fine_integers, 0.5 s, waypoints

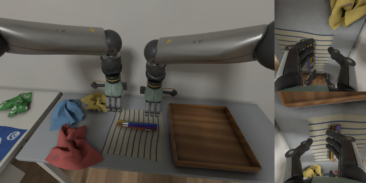R 572 -24 67, -1 0 -100, -100 1 1, 37, tips 0 -31 145, 23 24 146, 0 24 147, -23 23 146. L 566 142 89, -1 1 -100, 100 -1 -1, 37, tips 0 31 145, 23 -24 147, 0 -24 146, -23 -24 146. Base. Camera 140 8 551, 75 7 -66, 9 -100 0
57189,-2423,6708,22017,-22323,-61,3653,0,-3056,14513,2303,2393,14643,0,2367,14662,-2303,2343,14649,56564,14235,8886,-22246,-22044,-26,3721,0,3062,14488,2303,-2443,14651,0,-2429,14637,-2303,-2402,14641,0,0,0

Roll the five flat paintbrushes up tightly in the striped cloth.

58377,-3167,5748,22061,-22354,17,3339,0,-2597,14438,2303,2401,14650,0,2421,14612,-2303,2407,14643,58970,11479,5671,-22274,-22071,-64,3177,0,2582,14476,2303,-2363,14653,0,-2345,14639,-2303,-2338,14644,-16,6,2
